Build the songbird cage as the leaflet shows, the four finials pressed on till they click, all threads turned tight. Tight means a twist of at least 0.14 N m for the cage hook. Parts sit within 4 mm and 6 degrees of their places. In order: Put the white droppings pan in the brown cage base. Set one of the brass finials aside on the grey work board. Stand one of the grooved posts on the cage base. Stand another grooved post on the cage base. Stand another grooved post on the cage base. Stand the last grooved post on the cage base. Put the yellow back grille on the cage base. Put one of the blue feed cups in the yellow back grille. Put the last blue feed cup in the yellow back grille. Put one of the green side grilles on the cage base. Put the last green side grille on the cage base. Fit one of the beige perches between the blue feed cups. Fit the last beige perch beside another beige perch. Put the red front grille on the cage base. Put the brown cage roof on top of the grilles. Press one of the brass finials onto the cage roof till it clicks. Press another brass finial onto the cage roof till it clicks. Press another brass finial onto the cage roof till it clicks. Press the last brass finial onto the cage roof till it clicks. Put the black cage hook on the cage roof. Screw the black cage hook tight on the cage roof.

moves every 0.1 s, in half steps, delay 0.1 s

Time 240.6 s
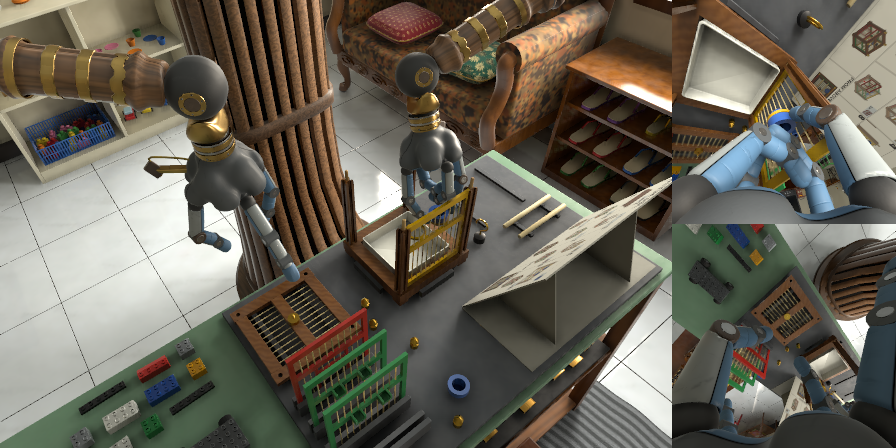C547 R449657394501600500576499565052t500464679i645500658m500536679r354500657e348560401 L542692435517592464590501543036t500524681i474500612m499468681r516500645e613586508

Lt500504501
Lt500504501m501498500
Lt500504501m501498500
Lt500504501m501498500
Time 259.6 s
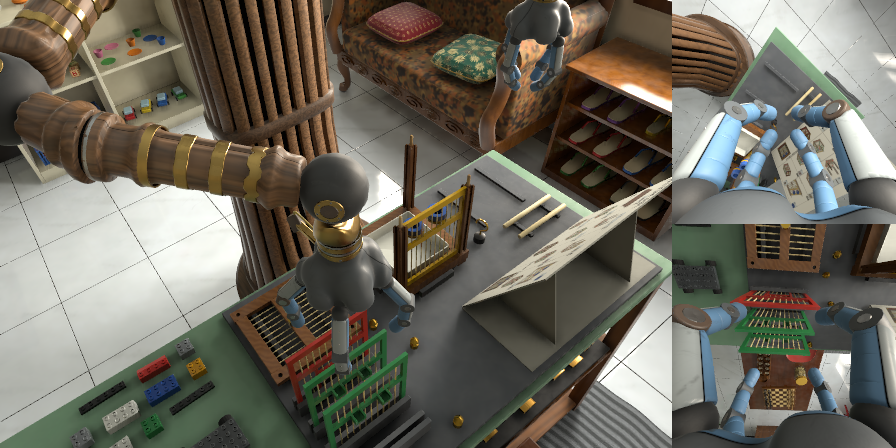C547 R493669354501600499599499488129t500421679i568500679m500570679r429500679e393578381 L596657498500600500586500551037t500528679i528500679m500472679r473500678e622529581

R489490483500506500500t500509500i488500500m500488500r512500500
R495494493t500511500i488500500m500488500r512500500
Rt500512500i488500500m500488500r513500500
Rt500512500i488500500m500488500r513500500
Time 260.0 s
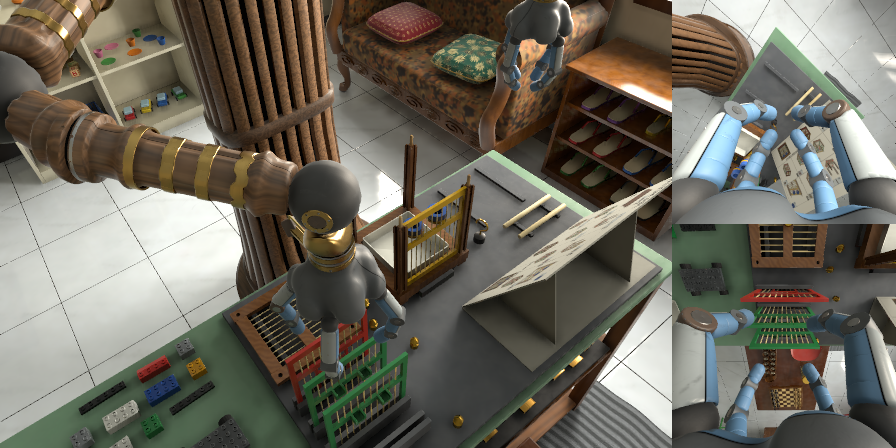C547 R491668350501600500599499484102t500434679i554500679m500556679r443500679e392577381 L596657498500600500586500551037t500528679i528500679m500472679r473500678e622529581

Rt500512500i488500500m500488500r513500500
Rt500512500i487500500m500487500r513500500
Rt500513500i487500500m500487500r513500500
Rt500513500i487500500m500487500r514500500
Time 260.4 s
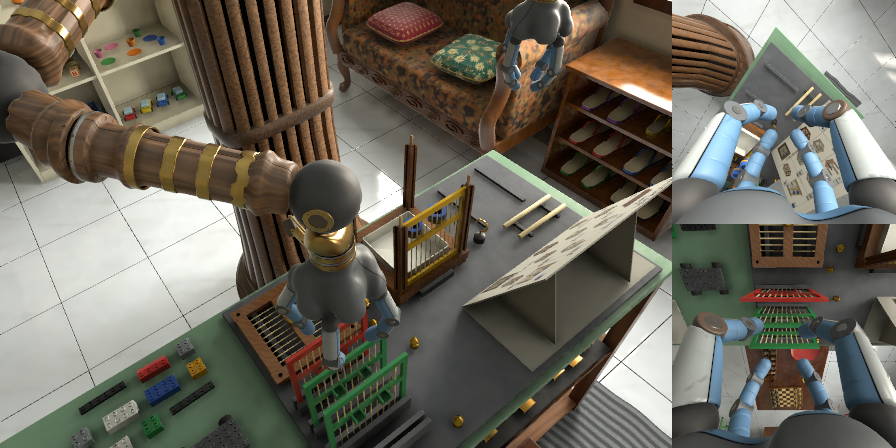C547 R491668350501600500599499484072t500449679i540500679m500541679r458500680e392577381 L596657498500600500586500551037t500528679i528500679m500472679r473500678e622529581

R499500504t500513500i494500500m500492500r508500500
Rt500513499i494500499m500494499r507500499
Rt500512499m500496499r505500499
Rt500502499i493500498m500493498r508500498
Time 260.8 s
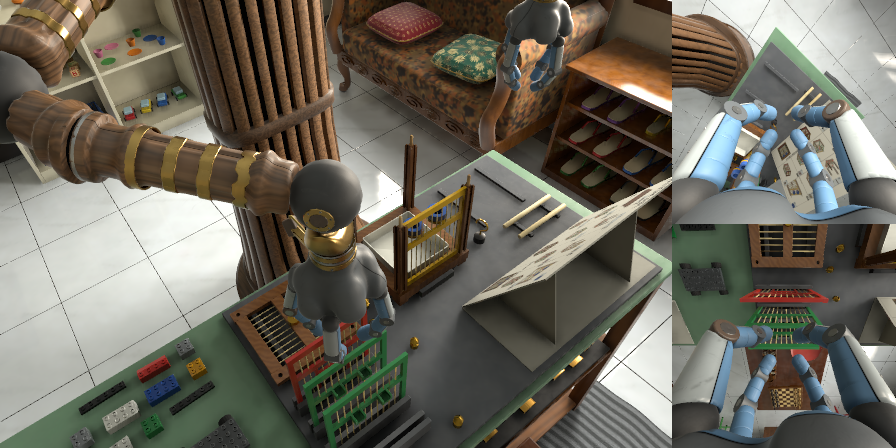C547 R491668350501600500599499484045t500466679i530500679m500531679r469500679e392577381 L596657498500600500586500551037t500528679i528500679m500472679r473500678e622529581

Rt500500501i499500500m500498500r502500500
Rt500499500
R498504502t500504499i497500499m500498499r503500499
R498514502t500502500i501500500m500501500r499500500
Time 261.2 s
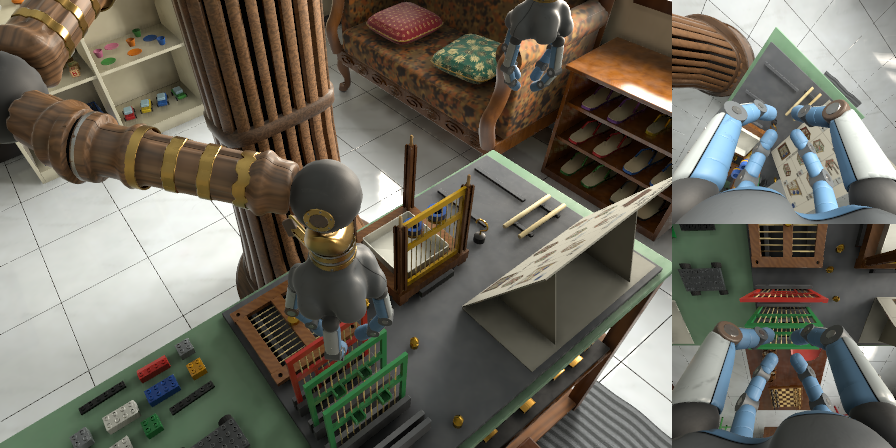C547 R491668350501600500599499484040t500468679i527500678m500527678r473500679e392577381 L596657498500600500586500551037t500528679i528500679m500472679r473500678e622529581

R498528502t500501500i499500500m500499500r500500499
R498542502t500502499i496500498m500495498r504500498
R498554500t500501501i501500501m500501501r498500501e518528502
R498560500t500501500i499500500m500499500r501500500e520530502
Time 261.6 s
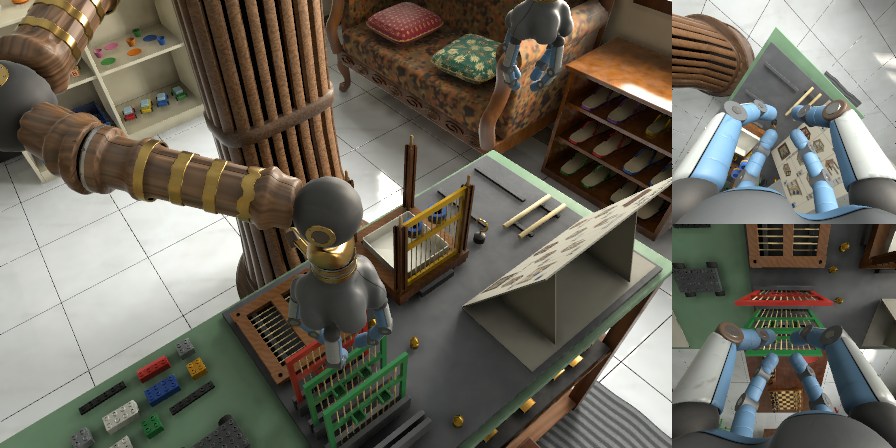C547 R491676350500600500599500484034t500471678i525500677m500525677r475500677e393581382 L596657498500600500586500551037t500528679i528500679m500472679r473500678e622529581

R498556502500500500500t500503499i496500499m500497499r504500499e518532504
R498546502t500501500i502500501m500502501r498500501e516528503
R499534504m500503501
R499520504
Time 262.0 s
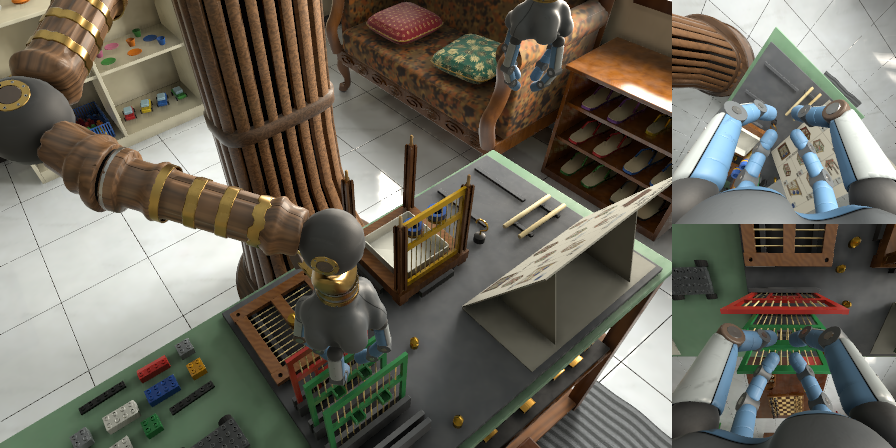C547 R491688350500600500599500484033t500472678i525500678m500525678r475500678e396587383 L596657498500600500586500551037t500528679i528500679m500472679r473500678e622529581

R498510502
R498506502
Ri501500500
hold
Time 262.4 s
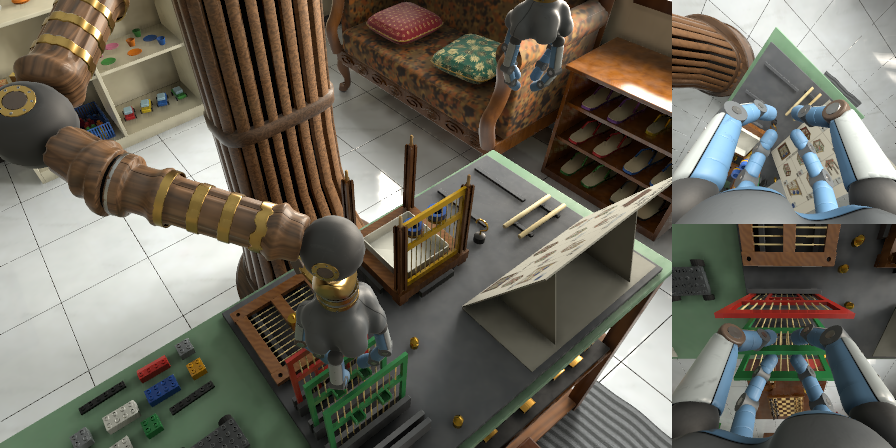C547 R491690350500600500599500484036t500472679i527500679m500528679r473500679e396589383 L596657498500600500586500551037t500528679i528500679m500472679r473500678e622529582

hold
Rt500505500i495500500m500495500r505500500
hold
Rt500505500i495500500m500495500r506500500
Rt500505500i494500500m500495500r506500500
Rt500505500i494500500m500495500r506500500
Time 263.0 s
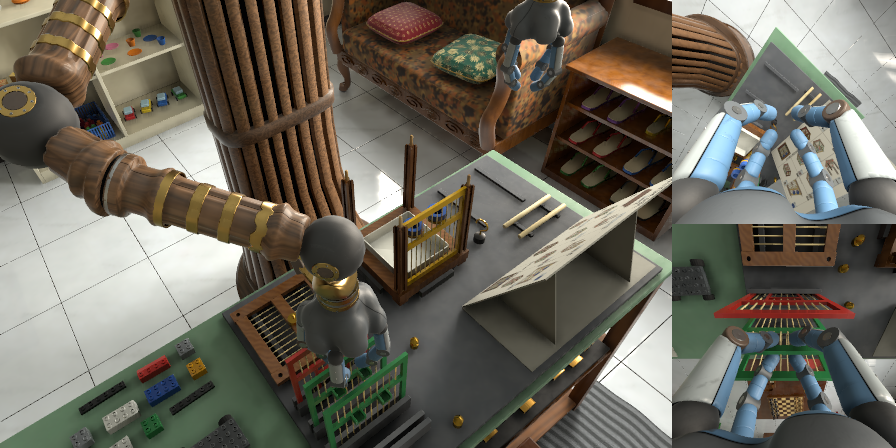C547 R491690350500600500599500484027t500477679i524500679m500523679r477500679e396589383 L596657498500600500586500551037t500528679i528500679m500472679r473500678e622529582

Rt500505500i494500500m500495500r506500500
Rt500505500i494500500m500494500r506500500
Rt500505500i494500499m500494499r506500499
Rt500501500i493500499m500494499r502500499
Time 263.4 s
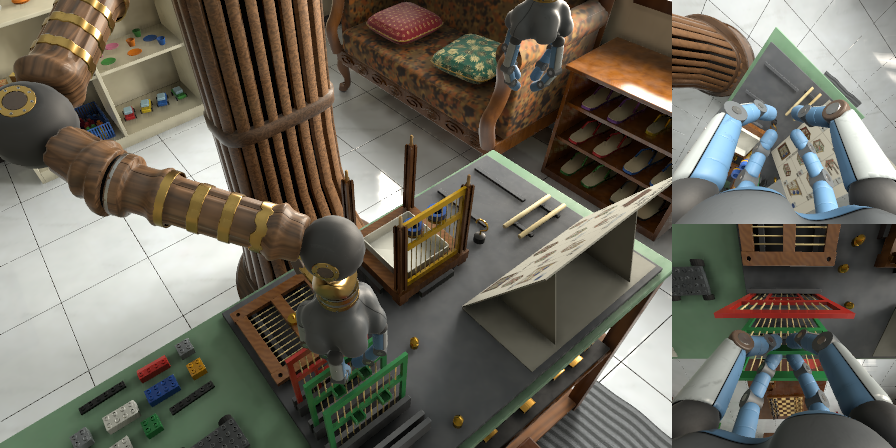C547 R491690350500600500599500484016t500483679i517500680m500518679r483500680e396589383 L596657498500600500586500551037t500528679i528500679m500472679r473500678e622529582

Rt500503498i493500496m500494497r507499496
Rt500508495i488501493m501488493r514499492
Rt500513492i483502488m502483489r520499488
R498496502i484503490r518498489
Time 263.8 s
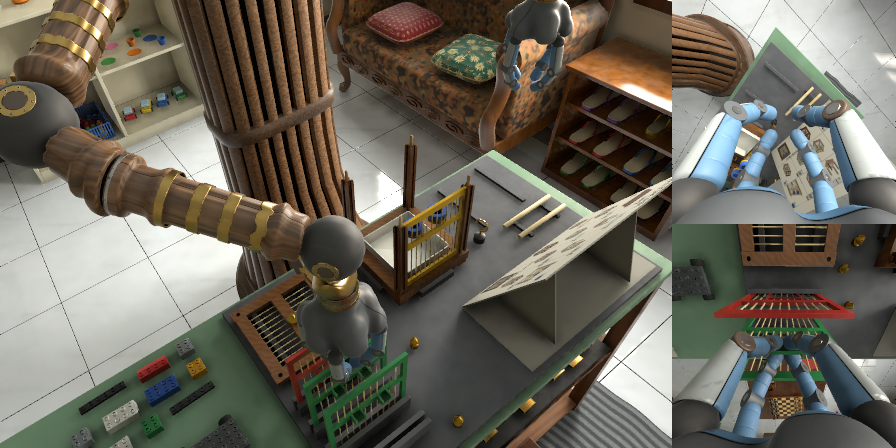C547 R491690350500600500599500484010t500484679i513498679m499514679r486501679e396589383 L596657498500600500586500551037t500528679i528500679m500472679r473500678e622529582

R498494502i486504491r516497490
R500486502t500510494m503486491r516496491
R500476502
R500460502
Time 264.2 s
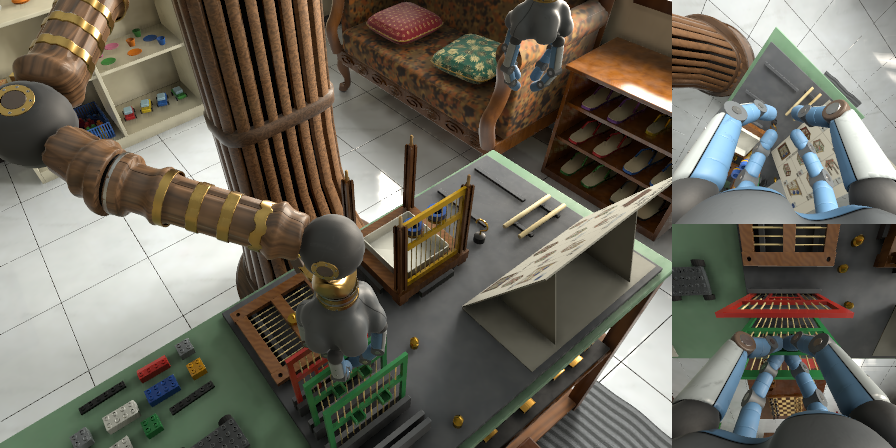C547 R491689350500600500599500484008t500486678i512498677m498513678r487502678e396588383 L596657498500600500586500551037t500528679i528500679m500472679r473500678e622529582

R499444504500498500500i487505492r516495490e500466492
R501430506500494500500
R504416511500490500500
R505406515502486500500i487506492m504485491r516493490
